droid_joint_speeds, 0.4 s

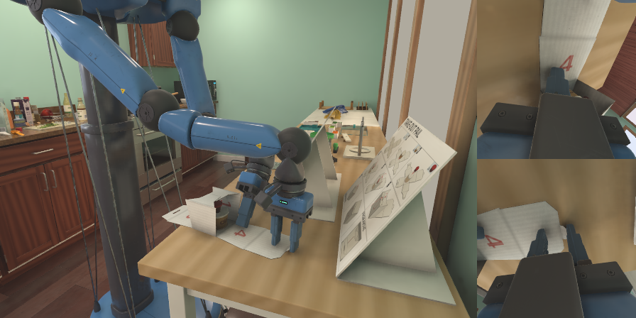R joints -14 41 44 1 -88 -76, 634 -77 18, -4 0 -100, 100 0 -4, 34. L joints -18 14 81 33 -84 17, 502 -49 16, 0 -58 -82, 0 -82 58, 0. Torso joints 747. Base. Camera 870 -608 376, -54 80 -27, 83 56 -2

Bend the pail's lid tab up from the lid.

[-0.01, -0.09, 0.18, 0.00, -0.09, 0.01, 0.64, 0.00, 0.00, 0.00, 0.00, 0.00, 0.00, 0.95, 0.000, 0.000, 0.000, 0.000]
